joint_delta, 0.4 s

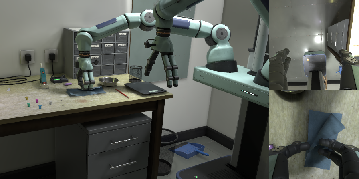R joints 25 67 6 40 -48 80 -127, 736 -513 20, 0 0 -100, -1 100 0, 22, tips 0 -23 159, 15 22 160, -15 21 160. L joints -37 48 -16 84 -26 68 101, 605 -22 200, 0 0 -100, 0 -100 0, 152, tips 0 92 177, 15 -91 178, -15 -91 178. Torso joints 482. Camera 1405 999 532, -53 -80 -29, -84 54 6

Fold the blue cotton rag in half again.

R500484495491500522492499t500500501i500500500m500500500
